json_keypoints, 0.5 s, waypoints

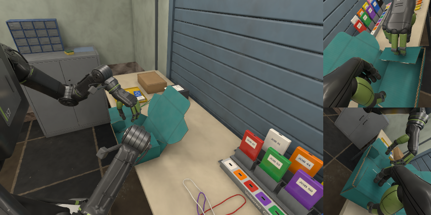R 436 -99 92, 22 16 -96, 3 99 17, 47, tips 15 16 124, 24 78 125, 6 78 125, -10 40 66, -21 39 60. L 451 53 128, 2 -4 -100, -75 67 -5, 29, tips 15 -23 124, 21 -67 125, 4 -68 125, -12 -69 122, -28 -70 109. Base. Camera 319 -568 592, 36 76 -55, 91 -42 2
{"right": {"points": [409.8, -117.7, 207.6, 434.6, -131.8, 86.3, 436.8, -66.1, 97.5], "thumb": [15.2, 16.1, 124.0], "index": [23.8, 78.1, 124.7], "middle": [5.9, 77.6, 125.0], "ring": [-9.9, 40.1, 66.1], "little": [-21.4, 38.7, 60.0]}, "left": {"points": [448.6, 58.4, 247.4, 432.9, 69.4, 126.5, 469.5, 36.7, 128.7], "thumb": [15.0, -23.4, 124.3], "index": [20.6, -67.0, 124.9], "middle": [4.0, -68.0, 125.1], "ring": [-12.4, -68.5, 121.8], "little": [-27.9, -70.4, 109.0]}, "base": [0.0, 0.0, 0.000]}

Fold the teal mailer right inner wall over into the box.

{"right": {"points": [409.6, -117.4, 206.2, 433.8, -132.5, 85.1, 437.0, -67.6, 95.5], "thumb": [15.4, 16.1, 124.0], "index": [23.7, 76.0, 125.9], "middle": [5.9, 77.4, 124.8], "ring": [-9.9, 40.1, 65.6], "little": [-21.2, 38.6, 60.0]}, "left": {"points": [545.6, 120.5, 243.1, 526.5, 139.2, 124.0, 535.8, 95.2, 124.1], "thumb": [15.4, -26.2, 124.7], "index": [20.6, -67.2, 125.4], "middle": [4.1, -67.2, 125.5], "ring": [-12.5, -68.0, 121.9], "little": [-27.9, -70.5, 109.2]}, "base": [0.0, 0.3, 0.000]}
